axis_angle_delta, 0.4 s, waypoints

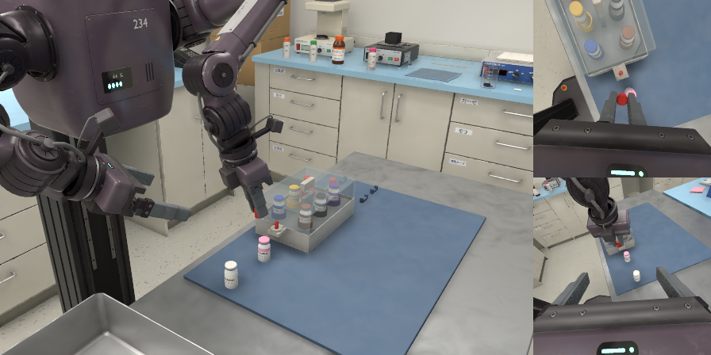R 351 -144 1072, 19 84 -51, 95 -28 -11, 110. L 387 66 966, 13 27 -96, 91 -42 0, 17. Base. Camera 868 -600 1420, -52 74 -43, 82 57 0

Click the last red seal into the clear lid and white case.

right position: 0.0 0.0 0.0; rotation: -0.77 -0.63 0.00 0.1
left position: 1.1 3.0 0.0; rotation: 0.01 -0.01 1.00 17.7; gripper: 1.1
base: 0.0 0.0 0.0
